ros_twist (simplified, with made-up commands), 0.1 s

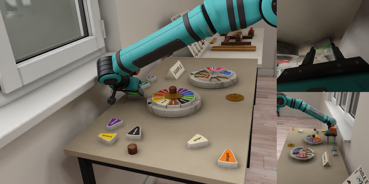R 849 -260 24, -15 -71 -68, 98 -20 0, 53. Camera 551 712 447, 26 -89 -38, -97 -24 -10

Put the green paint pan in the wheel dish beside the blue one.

twist: {linear: {x: 0.001, y: -0.002, z: 0.071}, angular: {x: 0.07, y: -0.01, z: 0.00}}
gripper: {position: 0.043}
